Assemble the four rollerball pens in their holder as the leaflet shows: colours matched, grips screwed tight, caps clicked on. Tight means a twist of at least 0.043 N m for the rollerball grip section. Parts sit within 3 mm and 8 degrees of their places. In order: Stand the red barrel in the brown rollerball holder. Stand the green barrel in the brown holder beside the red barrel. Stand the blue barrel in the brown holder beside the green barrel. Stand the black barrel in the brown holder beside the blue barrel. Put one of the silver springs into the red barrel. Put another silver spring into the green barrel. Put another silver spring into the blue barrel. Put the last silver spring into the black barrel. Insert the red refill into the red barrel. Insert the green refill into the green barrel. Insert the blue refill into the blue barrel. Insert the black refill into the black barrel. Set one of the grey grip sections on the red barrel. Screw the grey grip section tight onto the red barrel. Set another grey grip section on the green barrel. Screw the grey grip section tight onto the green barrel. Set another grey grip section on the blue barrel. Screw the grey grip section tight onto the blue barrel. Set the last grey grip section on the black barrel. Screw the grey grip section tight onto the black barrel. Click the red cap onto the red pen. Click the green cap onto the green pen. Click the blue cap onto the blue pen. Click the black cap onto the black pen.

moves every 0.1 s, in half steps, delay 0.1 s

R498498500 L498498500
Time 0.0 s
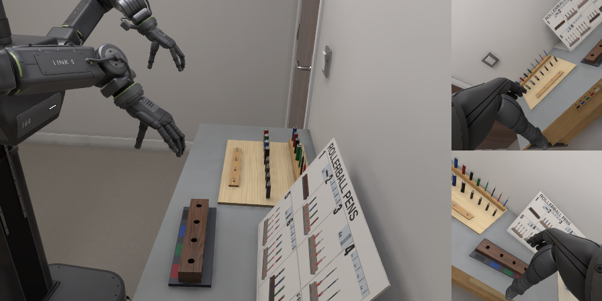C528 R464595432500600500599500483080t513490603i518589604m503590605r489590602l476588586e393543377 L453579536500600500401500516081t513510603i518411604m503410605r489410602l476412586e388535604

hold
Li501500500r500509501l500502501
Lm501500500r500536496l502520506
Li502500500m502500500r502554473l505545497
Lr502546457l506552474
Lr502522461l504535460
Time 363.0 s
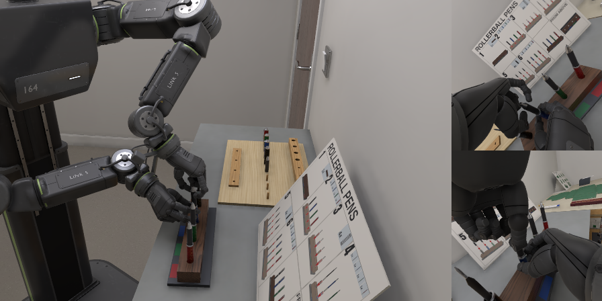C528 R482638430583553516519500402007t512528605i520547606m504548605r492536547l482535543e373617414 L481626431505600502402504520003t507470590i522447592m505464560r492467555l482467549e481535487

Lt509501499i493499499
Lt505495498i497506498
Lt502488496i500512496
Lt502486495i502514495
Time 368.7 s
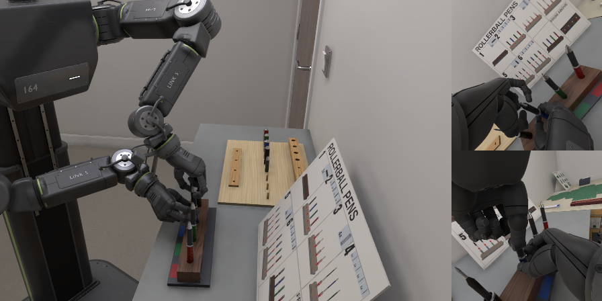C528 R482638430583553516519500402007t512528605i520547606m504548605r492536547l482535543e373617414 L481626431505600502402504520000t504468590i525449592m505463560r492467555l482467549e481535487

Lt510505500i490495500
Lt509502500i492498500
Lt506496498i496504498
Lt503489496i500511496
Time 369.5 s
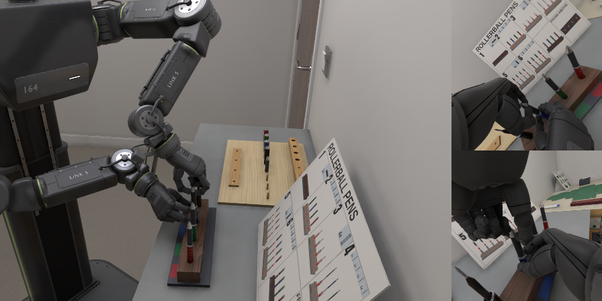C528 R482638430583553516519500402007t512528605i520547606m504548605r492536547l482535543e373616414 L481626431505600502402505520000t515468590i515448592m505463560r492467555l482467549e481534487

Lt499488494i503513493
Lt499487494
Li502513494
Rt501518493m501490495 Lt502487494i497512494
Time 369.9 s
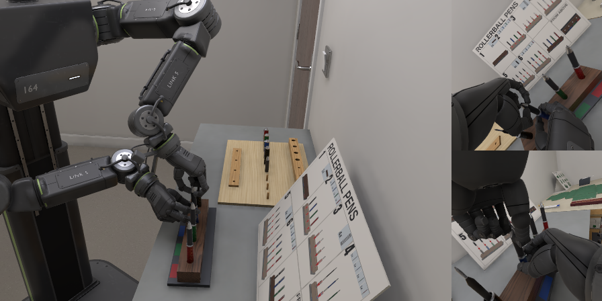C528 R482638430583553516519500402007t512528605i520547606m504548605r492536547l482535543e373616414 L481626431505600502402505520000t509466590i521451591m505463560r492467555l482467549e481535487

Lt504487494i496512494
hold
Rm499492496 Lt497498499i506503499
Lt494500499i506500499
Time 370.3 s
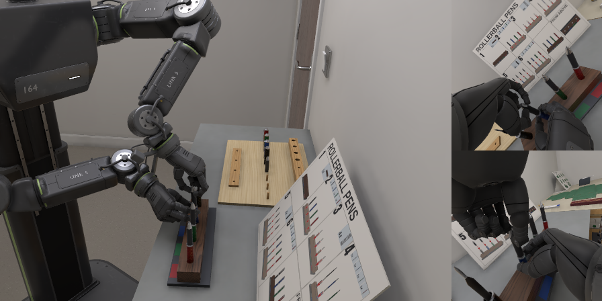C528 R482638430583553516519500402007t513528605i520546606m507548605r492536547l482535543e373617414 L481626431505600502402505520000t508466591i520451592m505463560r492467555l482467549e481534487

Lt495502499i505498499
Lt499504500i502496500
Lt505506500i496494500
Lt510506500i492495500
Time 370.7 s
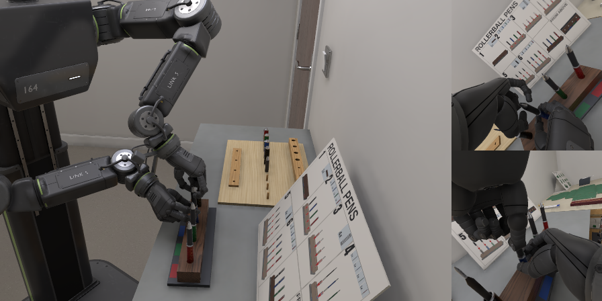C528 R482638430583553516519500402007t513528605i520546606m506548605r492536547l482535543e373617414 L481626431505600502402504520002t505469590i524448592m505463560r492467555l482467549e481535487

Lt510504500i490496500
Lt507499499i494502499
Lt504491497i499509497
Lt502486495i502514495
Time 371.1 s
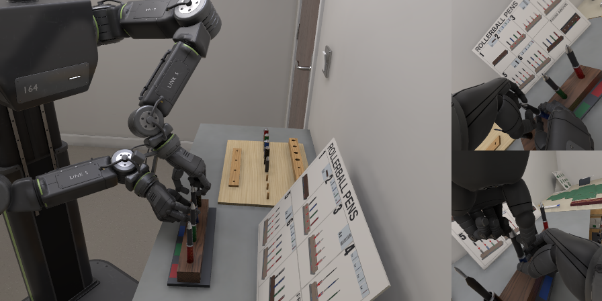C528 R482638430583553516519500402007t513528605i520546606m506548605r492536547l482535543e373617414 L481626431505600502402504520003t515471589i515447591m505463560r492467555l482467549e481535487

Lt499487495i502513494
Li502512495
Lt499489495i502512494
Lt499488495
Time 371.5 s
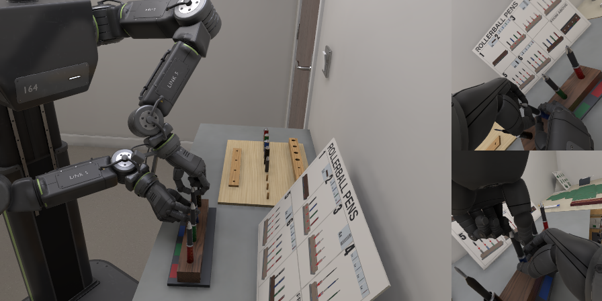C528 R482638430583553516519500402007t513528605i520547606m506548605r492536547l482535543e373616414 L481626431505600502402504520000t514468590i516449592m505463560r492467555l482467549e481535487

Lt500488494i501513493
Lt500487494
Li502513494
Lt500486494
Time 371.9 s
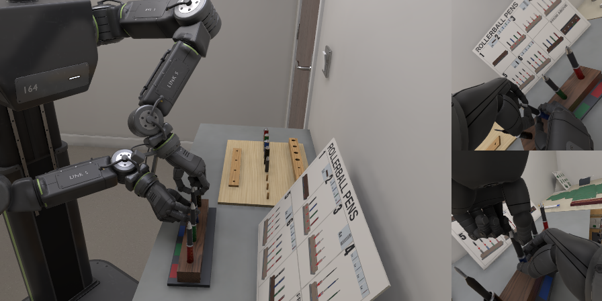C528 R482638430583553517519500402007t513528605i520547606m506548605r492536547l482535543e373617414 L481626431505600502402505520000t513468590i516448592m505463560r492467555l482467549e481535487

Li502513494
Lt502489496i501510496
Lt500493497i501507497
Lt496499499i503501499
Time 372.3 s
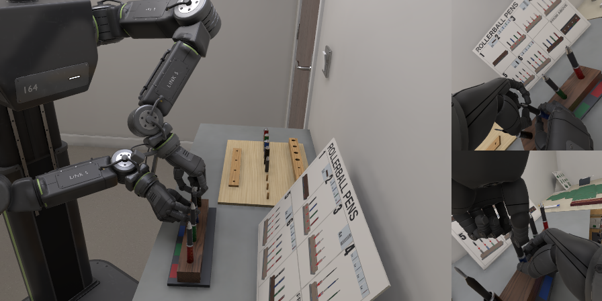C528 R482638430583553516519500402007t513528605i520547606m506548605r492536547l482535543e373616414 L481626431505600502402505520000t509466590i522451592m505463560r492467555l482467549e481535487

Lt493502499i503498499
Lt496504500i502496500
Lt501506500i498494500
Lt508506500i494494500
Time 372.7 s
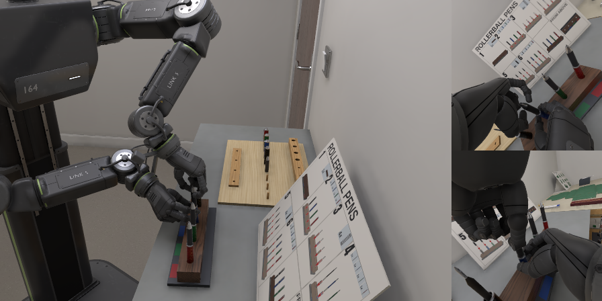C528 R482638430583553516519500402007t513528605i520546606m506548605r492536547l482535543e373617414 L481626431505600502402504520001t504469590i524448592m505463560r492467555l482467549e481535487

Lt510505500i492496500
Lt499499500i500501500
Rt502519493m499491496 Lt502502501i498501501m500500501l500500501
Lt502503500i497501500r500500501
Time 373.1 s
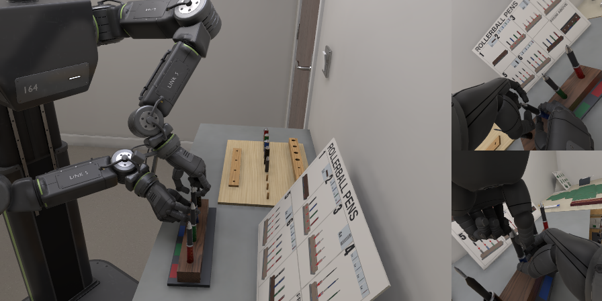C528 R482638430583553516519500402007t513528605i520547606m506548605r492536547l482535543e373617414 L481626431505600502402504520005t509472590i520446592m505463560r492467555l482467549e481535487

Lt505500500i495501500m500501502l500500501
Lt503496500i497505500l500500501
Lt501496500
Lt500497500i500503500
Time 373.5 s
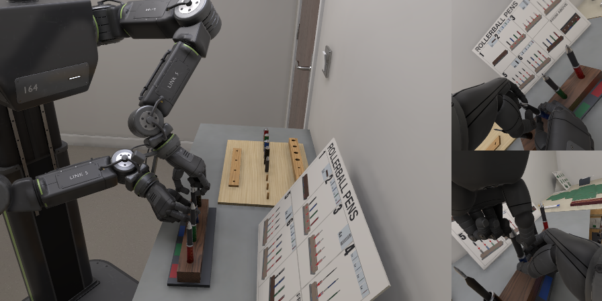C528 R482638430583553516519500402007t513528605i520546606m506548605r492536547l482535543e373617414 L481626431505600502402504520002t514471590i515448593m505464562r492467556l482467550e481535487

Lt500498500i500499499
Li500499499
Lt500498500
Lt500497500
Lt500499500
Lt501499499i501504499
Lt501497497i501506497m500500498r500500498l500500498
Lt501494496i501508496m500500497l501500498
Lt501495497i501506497r500500497
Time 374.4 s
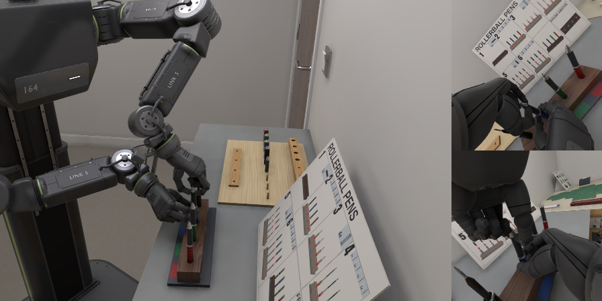C528 R482638430583553516519500402007t513528605i520546606m506548605r492536547l482535543e373617414 L481626431505600502402504520000t515468590i515448591m505464560r492467554l482467548e481535487

Lt501497499i501504499m500500497l501499498
Lt500497499m500500497r500500498
Lr500500498l500500498
Li500504498m500500497r500500498l500500498
hold
Lm500500498r500500498l500500498
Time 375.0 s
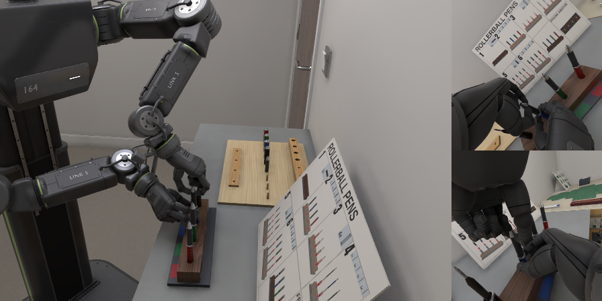C528 R482638430583553516519500402007t513528605i520546606m506548605r492536547l482535543e373617414 L481626431505600502402504520000t514468590i515448592m505464555r492467550l482467545e481535487

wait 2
Lt501492496i501508496m500500501r500500501l500500501
Lt500502499i500498499m500500502r500500502l500500502
Lt500505500i500495500m500500503r500500503
Lr500500503l500500502
Lm500500502
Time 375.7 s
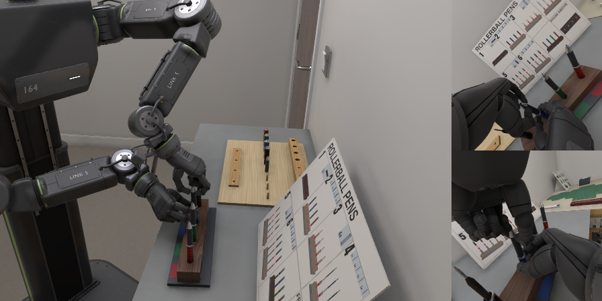C528 R482638430583553516519500402007t513528605i520547606m506548605r492536547l482535543e373617414 L481626431505600502402504520005t514472590i515445591m505464557r492467552l482467546e481535487

Lt501501500m500500502r500500502l501500502
hold
Lt501496499i500504499m500500502r500500502
Lt501490497i501510497l500500501
Lt501486495i502514495
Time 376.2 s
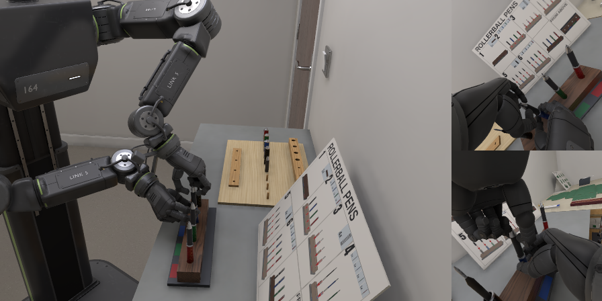C528 R482638430583553516519500402007t513528605i520547606m506548605r492536547l482535543e373617414 L481626431505600502402504520001t515470589i515447591m505464560r492467555l483467548e481535487

Lt498488495i502513495
hold
Lt499488495m500500501
Lt499488494l500500501
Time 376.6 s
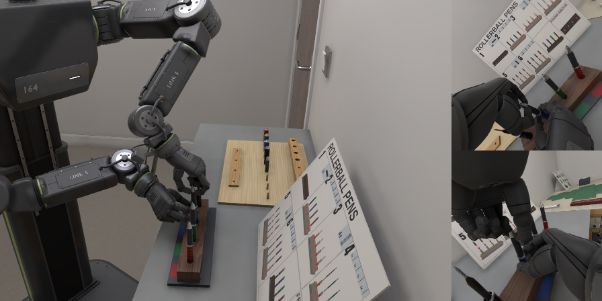C528 R482638430583553516519500402007t513528605i520547606m506548605r492536547l482535543e373616414 L481626431505600502402504520000t514468590i515448592m505464560r492467555l482467549e481535487

Lt500487494i503513494r500500501
hold
Lt500486494
Li499513494
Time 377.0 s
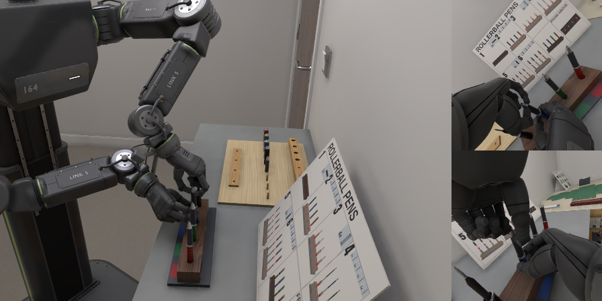C528 R482638430583553516519500402007t513528605i520547606m506548605r492536547l482535543e373616414 L481626431505600502402505520000t510467590i520450592m505464561r492467556l482467550e481535487

hold
Lt498498500i502502500
Lt496500499i504500499
Lt495502499i505498499
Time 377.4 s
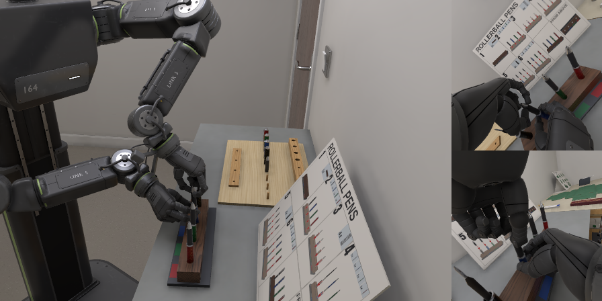C528 R482638430583553516519500402007t513528605i520547606m506548605r492536547l482535543e373617414 L481626431505600502402504520000t507466591i522451592m505464561r492467556l482467550e481535487

Lt497503500i502496500
Lt502505500i497494500
Lt508506500i492494500
Lt511505500i490496500
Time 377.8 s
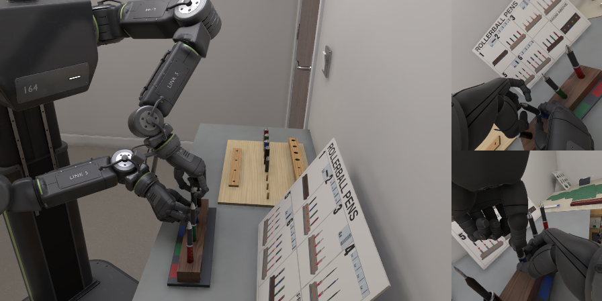C528 R482638430583553516519500402007t513528605i520547606m506548605r492536547l482535543e373617414 L481626431505600502402504520003t507470590i521445591m505464561r492467556l482467550e481535487

Lt508501499i493500500
Lt505494498i498507499
Lt502487495i501513496
Lt501485495i502514495
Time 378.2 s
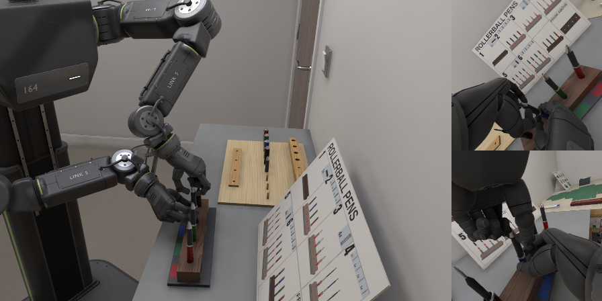C528 R482638430583553516519500402007t513528605i520546606m506548605r492536547l482535543e373617414 L481626431505600502402504520000t515468589i515448591m505464561r492467556l482467550e481535487

Lt499489496i502512495
Lt499489495
Lt499488494i503513493
hold
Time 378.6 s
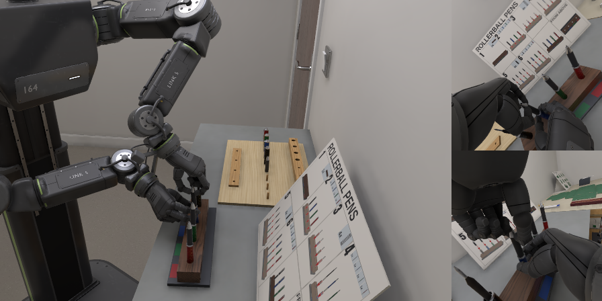C528 R482638430583553516519500402007t513528605i520547606m506548605r492536547l482535543e373616414 L481626431505600502402504520000t513467590i516448592m505464561r492467556l482467550e481535487

Lt500487494
Li499513493
Lt502487494
Lt504487494
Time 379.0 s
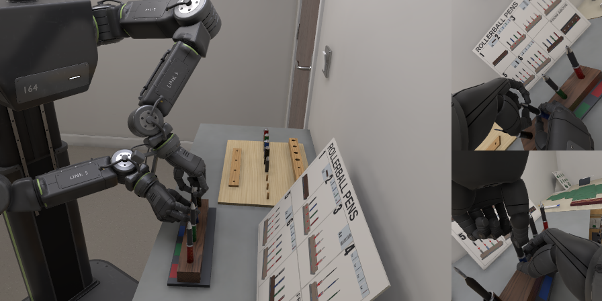C528 R482638430583553516519500402007t513528605i520547606m506548605r492536547l482535543e373617414 L481626431505600502402505520000t508465590i523452591m505464561r492467556l482467550e481535487

Li495511494
Lt498501501i500498501
Lt496504501i504495501
Lt497506500
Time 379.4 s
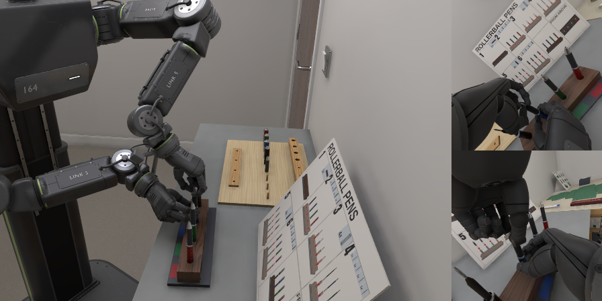C528 R482638430583553517519500402007t513528605i520547606m506548605r492536547l482535543e373616414 L481626431505600502402505520000t505464590i522452592m505464560r492467556l482467550e481535487

Rt500519493i498489495 Lt501506500i501495499
Lt507506500i495494500
Lt510505500i490495500
Lt509503500
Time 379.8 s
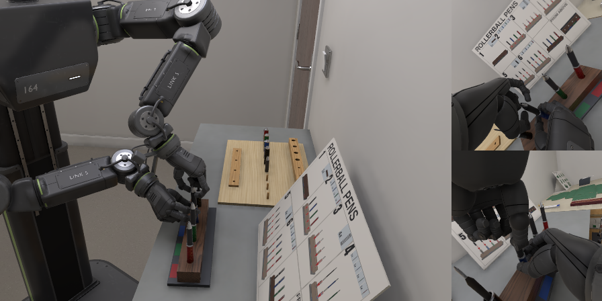C528 R482638430583553516519500402007t513528605i520546605m506548605r492536547l482535543e373617414 L481626431505600502402504520004t510471590i520445592m505464561r492467556l482467550e481535487

Lt506497499i496504499
Lt503490497i500511497
Lt502485495i502514495
Lt499488495i502512495
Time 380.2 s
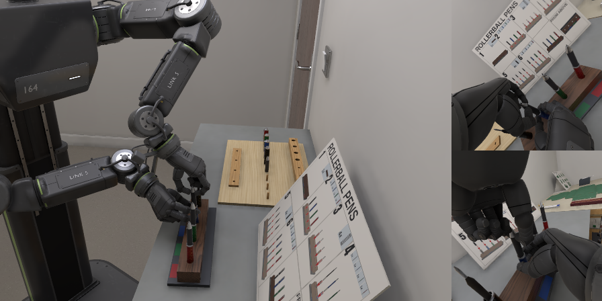C528 R482638430583553516519500402007t513528605i520546605m506548605r492536547l482535543e373617414 L481626431505600502402504520000t515468590i516448591m505464561r492467556l482467550e481535487

hold
hold
hold
hold
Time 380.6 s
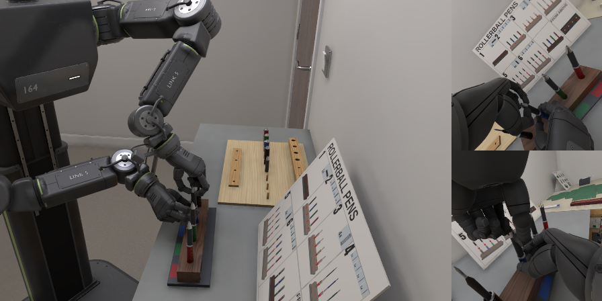C528 R482638430583553516519500402007t513528605i520547605m506548605r492536547l482535543e373617414 L481626431505600502402504520000t513467590i517449592m505464561r492467556l482467550e481535487

hold
Lt501489494
hold
hold
Lt503490495i500510495
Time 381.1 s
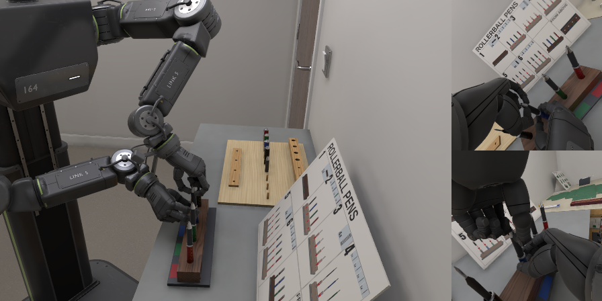C528 R482638430583553516519500402007t513528605i520547605m506548605r492536547l482535543e373617414 L481626431505600502402505520000t513467590i517449592m505464561r492467556l482467550e481535487

Lt502497497i499504497
Lt501504499i499497499
Lt500506500i499495500
hold
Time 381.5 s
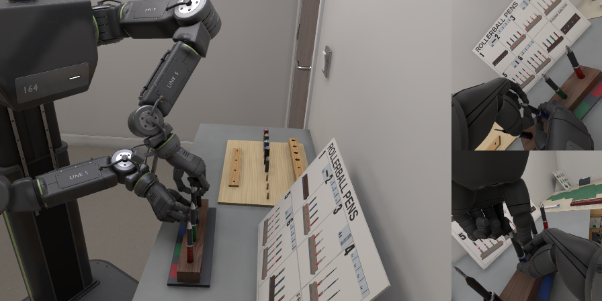C528 R482638430583553516519500402007t513528605i520546605m506548605r492536547l482535543e373617414 L481626431505600502402504520001t514469589i517448591m505464561r492467556l482467550e481535487

Lt500503501i499497501
Lt501501500i499499500
hold
Lt500501500i500501500
Lt500502501i499502500m500500501
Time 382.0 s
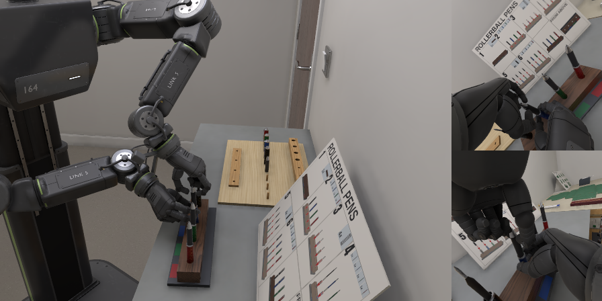C528 R482638430583553516519500402007t513528605i520546605m506548605r492536547l482535543e373617414 L481626431505600502402504520007t514474590i515444592m505464561r492467556l482467550e481535487

Lt501502501m500499502r500499499
Rt502519493 L498498500500494500500t501502501
L500500502500470498500
L500504502500444496500t500501500e484522467
L498504502498424494500e469514446
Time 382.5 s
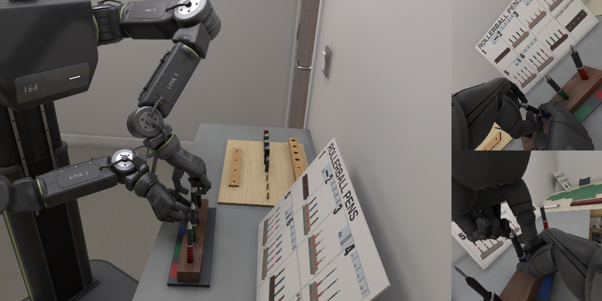C528 R482638430583553516519500402007t513528605i520546605m506548605r492536547l482535543e373617414 L481626431505600503400505505009t515476591i515445592m505463563r492466555l482467550e480536485

L496502502496422494500t500500499e459496438
L496498500496444496500t500499500i500501500
Lt500497500i500503500e481492475
Lt500495500i501505500
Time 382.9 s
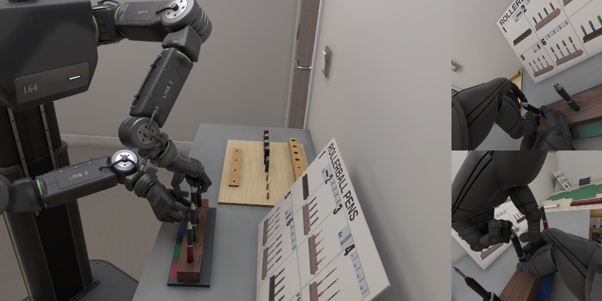C528 R482638430583553517519500402007t514528605i520547605m506548605r492536547l482535543e373617414 L481627431506600502405507469008t515475591i515446592m505463563r492466555l482467550e475536477

L498498502502498500500t500496500i501505500
Li501505500
Li500501500
Lt500503500i500501499
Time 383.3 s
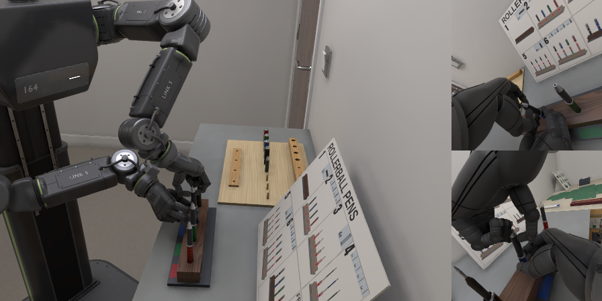C528 R482638430583553517519500402007t514528605i520546605m506548605r492536547l482535543e373616414 L481627431506600503406507468002t515471591i515450593m505463563r492466555l482467550e474535476

Lt500497497i501508496m500500499l500500499
Lt502489493i503514491m500500497r500500498l500500498
Lt502484490i504518488
Lt502486492m500500497r500500497l501500498
Lt502484491i504518488m500500497l501500498
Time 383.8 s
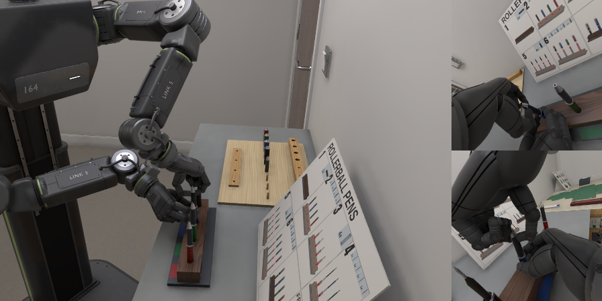C528 R482638430583553516519500402007t514528605i520546605m506548605r492536547l482535543e373616414 L482627431506600503406507468001t515471589i515452592m505463560r492466553l482467548e474536476

Lr499500498
Lm500500497r499500498l500500498
Lr500500498l500500498
L496498500500504500500
L496498502500520500500m500500498r500499498l500500498
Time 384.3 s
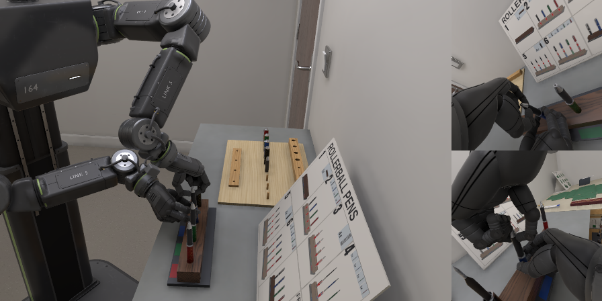C528 R482638430583553516519500402007t514528605i520546605m506548605r492536547l482535543e373616414 L482627431506600503405507468001t515471590i515452592m505463556r492466550l482467545e474535476

L496500502502538502500
L496498502502552502500
L498498500502556504500m500499498r500499498l500499499
L498500500502558502500e522494535
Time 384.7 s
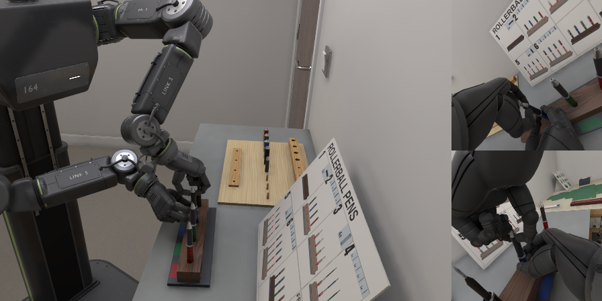C528 R482638430583553516519500402007t514528605i520546605m506548605r492536547l482535543e373616414 L482627431506600503400506494001t515471590i515452592m505463554r492465548l482467544e476533479

L496500500502558502500e530508546
L496500500502558502500e533512552
L496500502504556502500
L496500502504556502500e529512553
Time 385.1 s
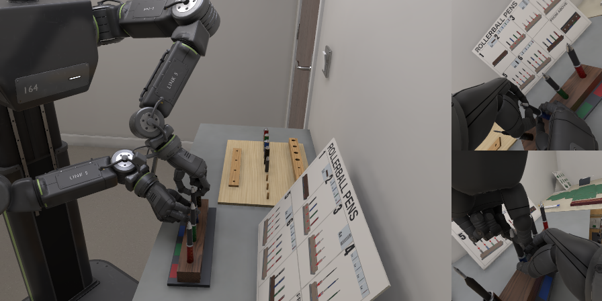C528 R482638430583553516519500402007t514528605i520546605m506548605r492536547l482535543e373617414 L482627431506600503404505529001t515471590i515452592m505462553r492465547l482466543e481533487

L496500500504556504500e533524564
L496500500502558504500e534534570
L498500500502558504500e530536571
L498500500502558502500e526536571
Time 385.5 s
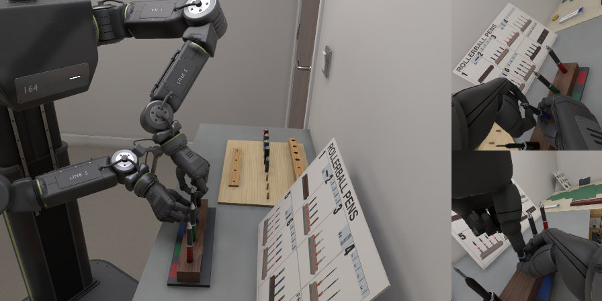C528 R482638430583553516519500402007t514528605i520546605m506548605r492536547l482535543e373617414 L482627431505600503420502560001t515471590i515452592m505462553r492465547l482466543e487537498

L498500500502558502500e522536569
L498500500502558502500e517526563
L498498500502554502500e510520548
L498498502500538502500
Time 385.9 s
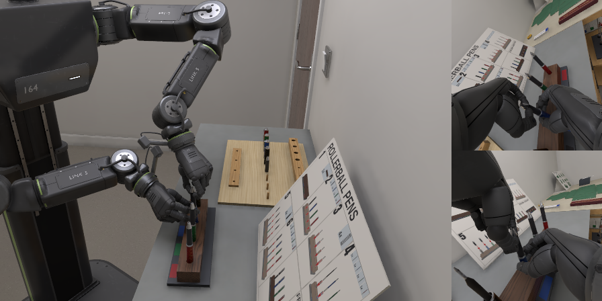C528 R482638430583553517519500402006t513528605i520546605m506548605r492536547l482535543e373616414 L482627431505600504445500584001t516471590i515452592m505462553r492465547l482466543e490542509

hold
hold
hold
hold
hold
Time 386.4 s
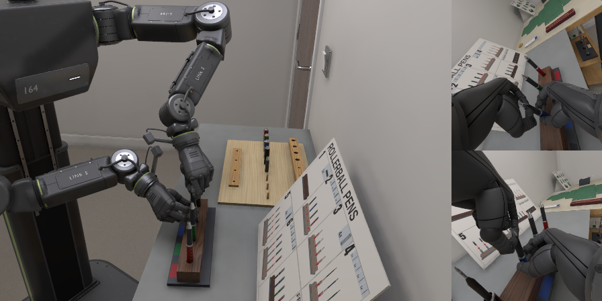C528 R482638430583553516519500402006t514528605i520546605m506548605r492536547l482535543e373617414 L482627431505600503452500588001t516471590i515452592m505462553r492465547l482466543e490543511

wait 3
Lt500492496i502510494
L496496500t501500500i500501500
L496494500t500501500i500499500
L496494500500496498500
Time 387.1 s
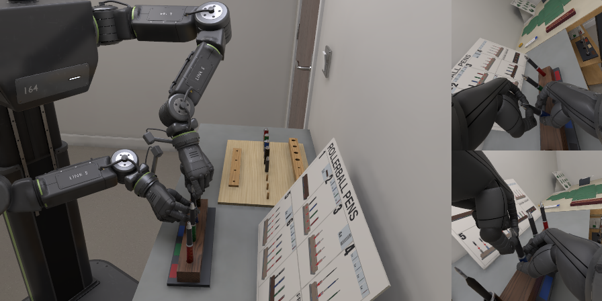C528 R482638430583553516519500402006t513528605i520546605m506548605r492536547l482535543e373617414 L482626431505600503452500588003t516472590i515451593m505462553r492465547l482466543e490543511

L496498500498470498500t500501499
L494502502496440496500t500501499i500499499
L494504502494418496500t499506501i499494499m500501502r500500501l500500501e492536454
L494502500494410496500t499505500i499493499m500501505l500500503
